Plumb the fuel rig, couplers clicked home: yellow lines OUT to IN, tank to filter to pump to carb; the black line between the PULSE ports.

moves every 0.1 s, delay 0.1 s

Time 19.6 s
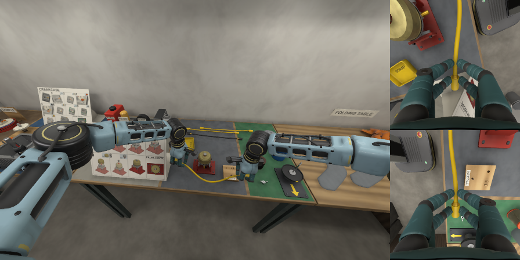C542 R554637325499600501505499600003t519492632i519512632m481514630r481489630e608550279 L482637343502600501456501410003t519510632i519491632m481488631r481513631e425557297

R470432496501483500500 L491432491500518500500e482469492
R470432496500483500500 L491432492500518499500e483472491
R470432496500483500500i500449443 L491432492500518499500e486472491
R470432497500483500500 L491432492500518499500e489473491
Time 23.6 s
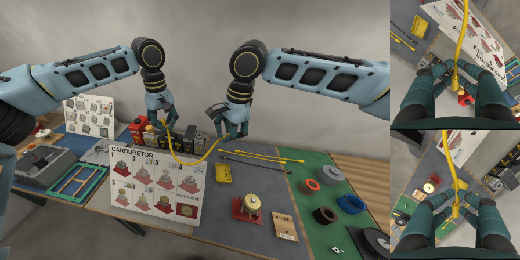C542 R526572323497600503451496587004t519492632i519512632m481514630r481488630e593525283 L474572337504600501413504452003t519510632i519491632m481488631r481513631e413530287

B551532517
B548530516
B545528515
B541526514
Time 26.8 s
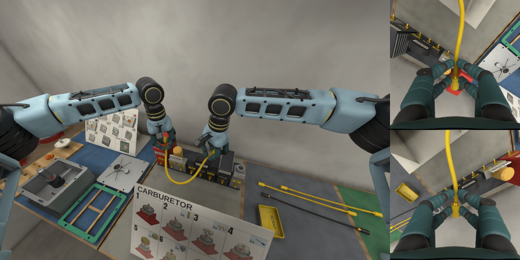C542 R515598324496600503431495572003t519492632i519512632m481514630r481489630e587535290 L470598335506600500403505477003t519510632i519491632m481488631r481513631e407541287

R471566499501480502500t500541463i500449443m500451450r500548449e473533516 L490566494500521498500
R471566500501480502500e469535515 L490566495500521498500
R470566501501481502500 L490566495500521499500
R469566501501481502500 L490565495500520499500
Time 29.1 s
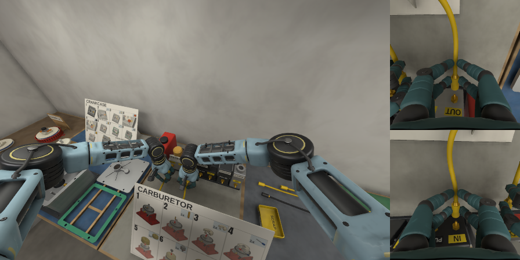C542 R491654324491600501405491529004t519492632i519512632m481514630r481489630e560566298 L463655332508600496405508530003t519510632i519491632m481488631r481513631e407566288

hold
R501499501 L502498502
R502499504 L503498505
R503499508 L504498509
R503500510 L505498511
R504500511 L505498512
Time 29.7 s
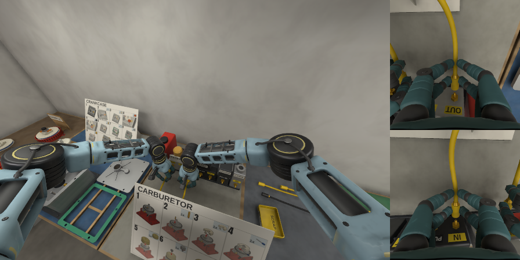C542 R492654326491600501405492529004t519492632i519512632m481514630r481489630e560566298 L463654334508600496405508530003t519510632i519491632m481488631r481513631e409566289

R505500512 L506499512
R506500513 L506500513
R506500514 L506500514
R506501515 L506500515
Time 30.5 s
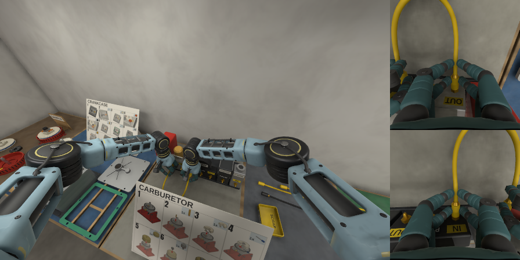C542 R494655335491600500405492529004t519492632i519512632m481514630r481488630e559569300 L466655343507600495405508530003t519510632i519491632m481488631r481513631e417569295

R507503517t500536472i500453457m500456463r500543462
Rt500539468i500450450m500453457r500546456 L506502517
Rt500541464i500449443m500451450r500548449
hold
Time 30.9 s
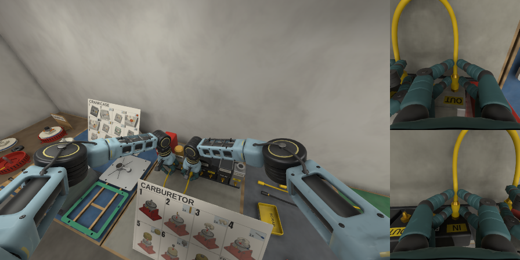C542 R495655338491600500405492529003t519492632i519511632m481513630r481489630e559570302 L467655345507600495405508530003t519510632i519491632m481488631r481513631e420570297

hold
hold
R505502512 L505501512
R503501506 L503500506
R502500501 L501500501
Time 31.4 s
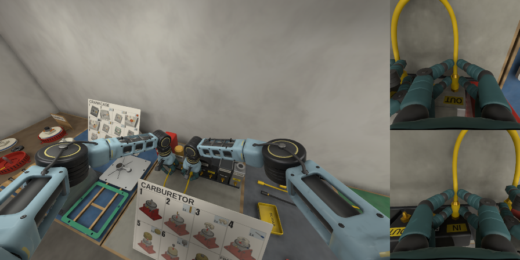C542 R495655338491600500405492529003t519492632i519511632m481513630r481489630e559570302 L467655346507600495405508530003t519510632i519491632m481488631r481513631e420570298

R501500497e504491502 L500499497
R501499497 L500499497e489493497
hold
L501499498
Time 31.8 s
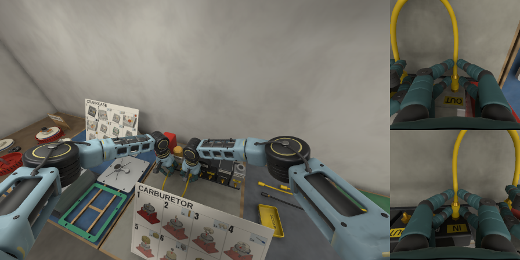C542 R494654333491600501405491529003t519492632i519511632m481513630r481489630e560568298 L466654341507600496405508530003t519510632i519491632m481488631r481513631e415568292

hold
hold
hold
R501500498t500538468i500451450m500453456r500545456 Lt500462470i500549448m500548454r500452454
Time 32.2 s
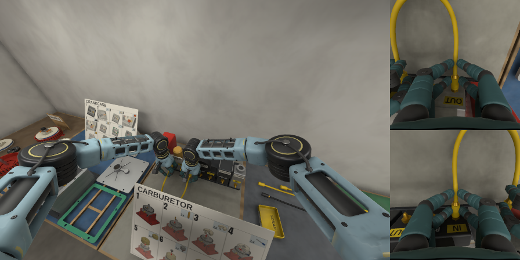C542 R494654332491600501405491529003t519492632i519511632m481513630r481489630e559567297 L465654340508600496405509530003t519510632i519491632m481488631r481513631e414567291

Rt500520485i500468476m500469480r500529480 Lt500479486i500532476m500532479r500468479
Rt500496497i500498496m500497498r500501498 Lt500503497i500500496m500502497r500497497
Rt500486499i500512500m500509501r500489501 Lt500512499i500486499m500490500r500510500
Rt500485500i500514501m500510501r500487501 Lt500513500i500484499m500489500r500510500
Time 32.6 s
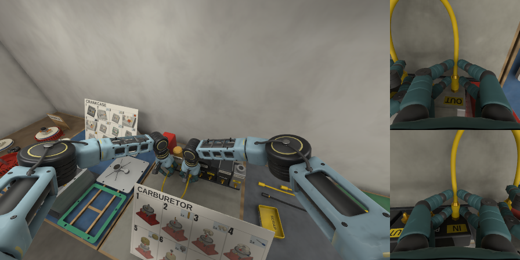C542 R493654332491600501405491529006t519489630i519511630m481515630r481487630e559567297 L465654339508600496405509530005t519512630i519491630m481486630r481514631e413567291

Ri500514501m500510501r500487501 Lt500512501i500484501m500489501r500510501
Rt500496501i500506501m500505501r500494501 Lt500504501i500493501m500495501r500505501
Ri500501500m500501500r500499500 Li500499500m500499500r500501500
Rt500501500m500499500r500502500 Lt500498500m500501500
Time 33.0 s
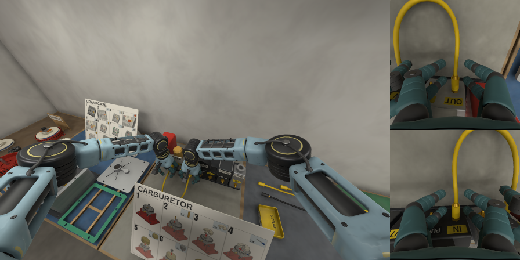C542 R493654332491600501405491529032t519476631i519524631m481524631r481475631e559567298 L465654340508600496405508530032t519524631i519476631m481476631r481524631e413567291

Rt500501500 Lr500499500
Ri500499500 Li500501500
R501498498 L500498498
R500494498 L500494497
R500487496 L500487496
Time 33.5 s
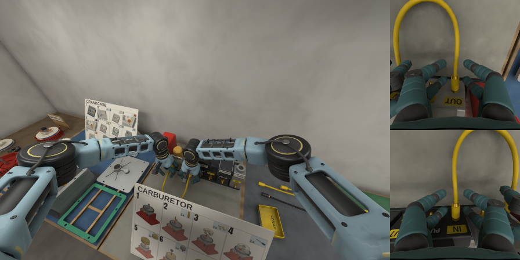C542 R493654332491600501405491529030t519477631i519523631m481523631r481477631e559567297 L465654339508600496405508530029t519523631i519477631m481477631r481523631e413567291

R502479494500502500500t500497500i500503500m500503500r500497500 L500479493500497500500t500503500i500497500m500497500r500503500
R506471491500504500500 L501471490500494500500
R512466488500507500500 L503466486500489500500t500503500
R520463486500511499500 L505463484500484501500
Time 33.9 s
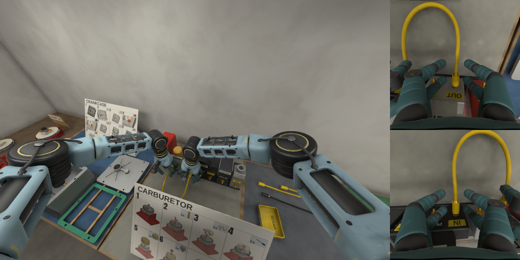C542 R494649330491600501405491531033t519475631i519524631m481525631r481475631e562564298 L465649338508600496404508528033t519525631i519476631m481475631r481525631e411564290

R526463484500514499500e530472499 L507463482500480501500
R530464484499516499500 L508464481500477501500e492481497
R533464483499517499500 L509465481500475501500
R534465483499517499500 L509465480499475501500
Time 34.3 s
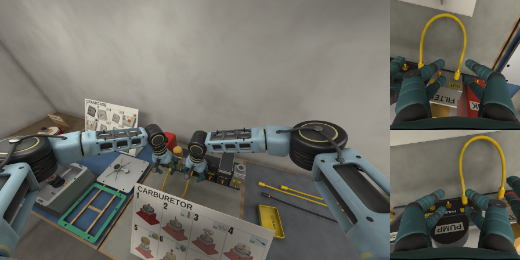C542 R501637326492600503410492543035t519474631i519526631m481526631r481474631e571555298 L467637333508600498401508508035t519526631i519474631m481474631r481526631e406558288

R534465483499517498500 L509465481499474501500
R534465483499518498500 L509465481499474501500
R534465484498518498500 L509465482500474502500
R534465484498518499500 L509465482500474502500
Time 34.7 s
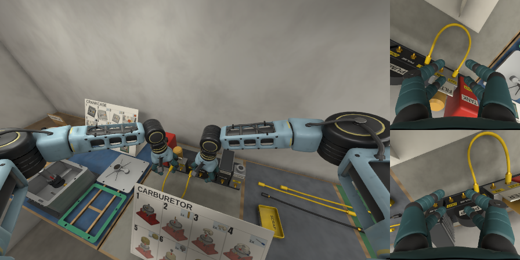C542 R511626322494600503420493559035t519474631i519526631m481526631r481474631e583547295 L469626327507600500402507480035t519526631i519474631m481474631r481526631e403553287

R533467485498517499500 L509467483499476501500
R530469485499515499500 L508470484499478501500e501484499
R525474488499513499500 L506475487499482501500
R518481491499509499500 L504482490499486501500
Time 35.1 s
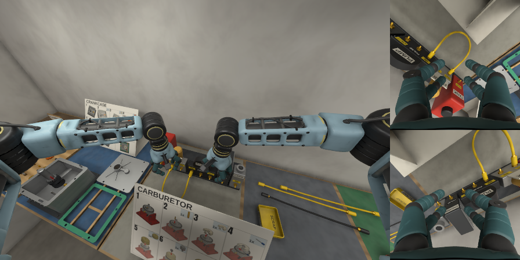C542 R521616317495600503432494573035t519474631i519526631m481526631r481474631e594542289 L472616322505600501411505454035t519526631i519474631m481474631r481526631e403548286

R512488494499506499500 L503488493500491500500
hold
L500497498500498500500
L500499499
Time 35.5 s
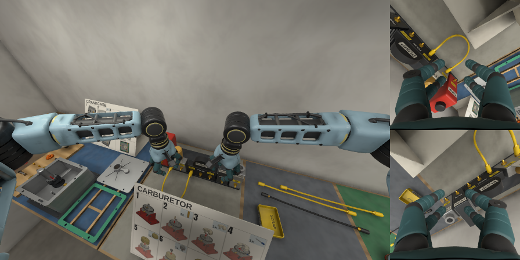C542 R526611315496600503439495579035t519474631i519526631m481526631r481474631e598540286 L473611320504600502418505443035t519526631i519474631m481474631r481526631e403545286

hold
hold
hold
B500497498
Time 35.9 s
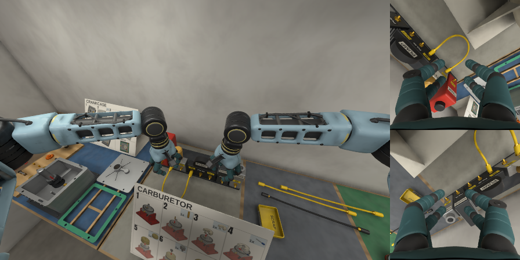C542 R526611315496600503439496579035t519474631i519526631m481526631r481474631e598540286 L473611320504600502418504443035t519526631i519474631m481474631r481526631e403545286

B501489492
B502478484
B502466477
B502456470
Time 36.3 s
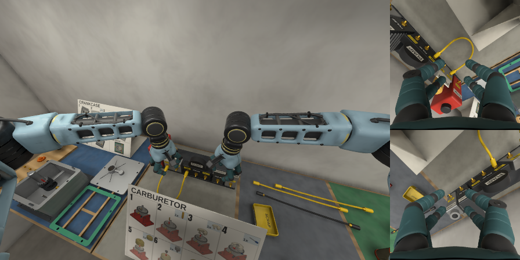C542 R528610315497600503439496579035t519474631i519526631m481526631r481474631e599540286 L475611320505600502418505443035t519526631i519474631m481474631r481526631e403545285

B502448464
B502443460
B502441458
B502440457
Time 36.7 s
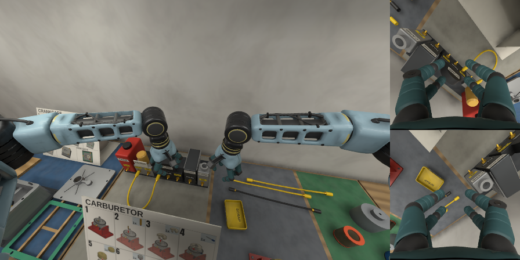C542 R527611315496600503439496579035t519474631i519526631m481526631r481474631e594540286 L474611320504600501418504443035t519526631i519474631m481474631r481526631e399545284

B502442459
B502446462
B502453466
B502461472
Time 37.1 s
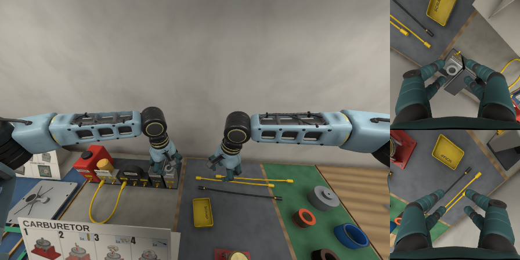C542 R526611315496600503439496579035t519474631i519526631m481526631r481474631e593540286 L473611320504600501418504443035t519526631i519474631m481474631r481526631e398545284

B502472480
B501483489
hold
hold
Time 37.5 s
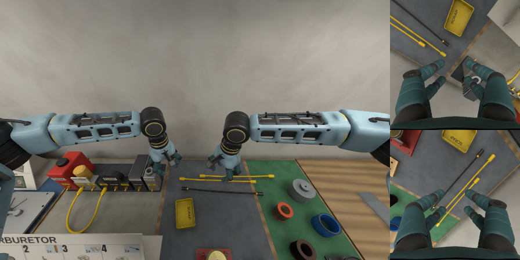C542 R525611315496600503439495579035t519474631i519526631m481526631r481474631e595540286 L472610320504600501418504443035t519526631i519474631m481474631r481526631e400545285

hold
hold
hold
hold
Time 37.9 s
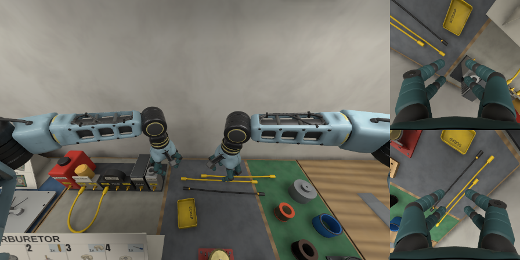C542 R527610315497600503439496579035t519474631i519526631m481526631r481474631e599540286 L474611320504600501418504443035t519526631i519474631m481474631r481526631e404545286

hold
hold
hold
R502502500500501500500 L500502500500498500500
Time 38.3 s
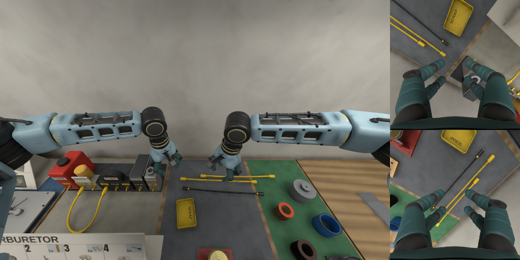C542 R526611315496600503439496579035t519474631i519526631m481526631r481474631e598540286 L473611320504600501418504443035t519526631i519474631m481474631r481526631e403545286

R507506501500503500500 L503506501500496500500
R516513504500506500500 L507513504500492500500
R523519507500508500500 L510519506500487501500
R531526511500511499500 L513526509500483501500
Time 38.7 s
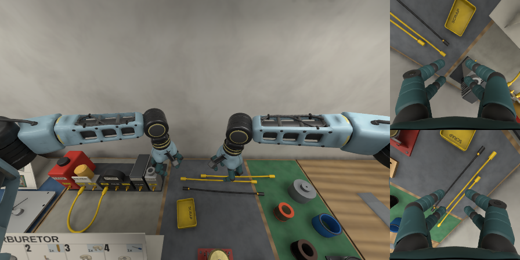C542 R529613316496600503442496581035t519474631i519526631m481526631r481474631e599541285 L475613321504600501421504439035t519526631i519474631m481474631r481526631e404546287

R537532513499514499500 L515532511500479501500
R542535514499516499500 L516535513500477500500
R543537515499516499500 L516537513500476500500
R544537515500516499500e513514490 L516537513500476500500e525517512
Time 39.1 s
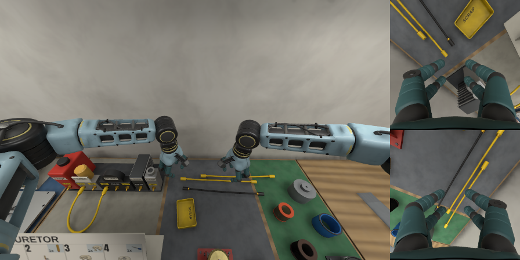C542 R539622320497600502453497588035t519474631i519526631m481526631r481474631e604545282 L478622324503600501435503424035t519526631i519474631m481474631r481526631e410550291

R544537515500516499500 L516537513500476500500e527517511
R543537515500516499500 L515537514500476500500
R543538515499516499500 L514538514500476500500
R542539514499516499500 L514539514500476500500
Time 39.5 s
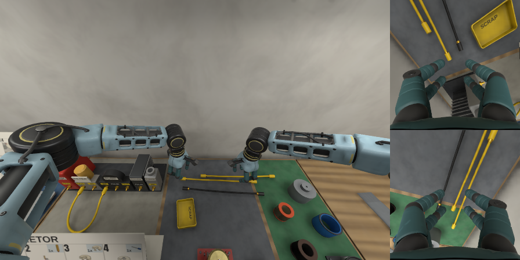C542 R554635326498600501471498596035t519474631i519526631m481526631r481474631e608550279 L484635330502600501460501408035t519526631i519474631m481474631r481526631e418555294

R540539514499516500500 L513539513499476500500
R536536512500515500500 L512537512499478500500
R532532510500513499500e497513503 L510533510500480500500
R524525507500510499500 L507525507501485500500
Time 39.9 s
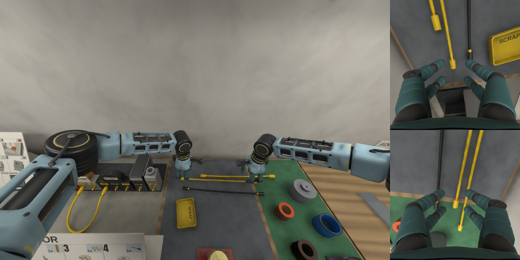C542 R567647331498600500488500599035t519474631i519526631m481526631r481474631e610556277 L488647334501600499484500401035t519526631i519474631m481474631r481526631e426563296

R516517505501507499500 L504518505501490500500
R508509503
L500504500500497500500
hold
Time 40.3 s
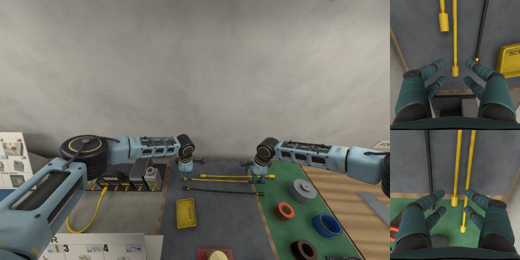C542 R572653333499600500496500600035t519474631i519526631m481526631r481474631e609558278 L490653336501600500496500400035t519526631i519474631m481474631r481526631e430568296

R500499499500500500500
hold
R499499499
hold
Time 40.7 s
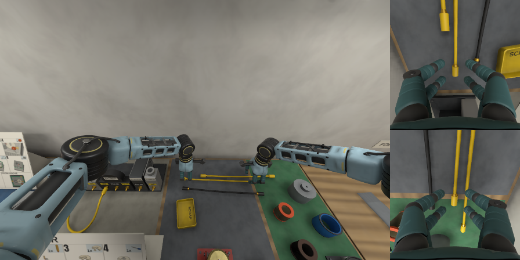C542 R573653333499600500496500600035t519474631i519526631m481526631r481474631e609558278 L490653336500600500497500400035t519526631i519474631m481474631r481526631e431568297

hold
R498499499 L499500499
R497499499 L498500499
hold
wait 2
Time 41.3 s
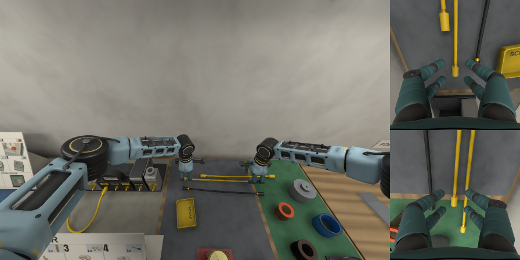C542 R572653333499600500496500600035t519474631i519526631m481526631r481474631e609558278 L490653336501600500496500400035t519526631i519474631m481474631r481526631e431568297

hold
R498505497t500503499i500496499m500495499r500504499 L499505499t500497499i500504499m500504499r500495499
R497511496500501500500t500513496i500481494m500481494r500519494 L499511499t500487496i500520494m500520494r500479493
R496519495500502500500t500506499i500491498m500491498r500509498 L499519499t500494499i500509498m500509498r500490498
R496524495t500515495i500478491m500478491r500522492 L500524498t500484495i500524491m500524491r500476491e510512498
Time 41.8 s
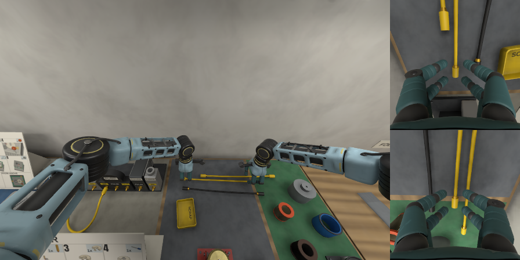C542 R572655333499600500497500600019t519481629i519517629m481517629r481483629e609559278 L489655336501600500496500400019t519519629i519483629m481483629r481516629e431569297

R497524496t500495502i500508503m500508503r500492503 L500524498t500505502i500492503m500492503r500509503e511512498
R498521497 L499521499i500489504e509510498
R499514498 L499514499
Rt500502501i500499502m500499502r500501502 L499508499t500498501i500500502m500501502r500500502
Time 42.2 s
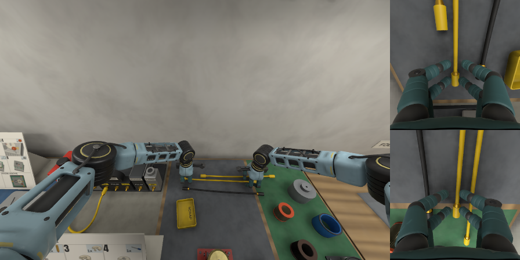C542 R571662332499600500498500600018t519481630i519515629m481515629r481485629e606563280 L490663336500600499497499400017t519518630i519485629m481485629r481515629e434573296

Rt500504501i500496501m500496501r500503501 Lt500496501i500504501m500503501r500497501
R499500499t500504500i500495500m500495500r500504500 Li500505500m500505500
R499499500500502500500t500505500i500495500m500494500r500505500 Lt500495500i500505500m500505500r500495500
R499499502500503500500t500505500i500494500m500494500r500505500 Lt500495500i500506500m500505500r500495500
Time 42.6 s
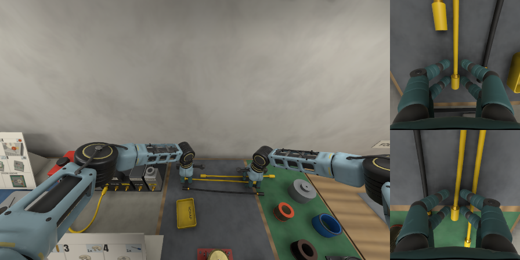C542 R571664332499600500498500600018t519482631i519516631m481516631r481483631e606564280 L490664336501600500496500400018t519518631i519484631m481483631r481517631e435573296

R499499503500504500500t500505500m500497500r500505500 Lt500494500m500505500r500497500
R499500503500504500500t500505500i500495500m500500499r500500499 Lt500495500i500505500m500500499r500500499
Rt500505500i500494500r500500499 Lt500495500i500506500m500500499r500500499
Rt500505500i500494500 Lt500494500i500506500
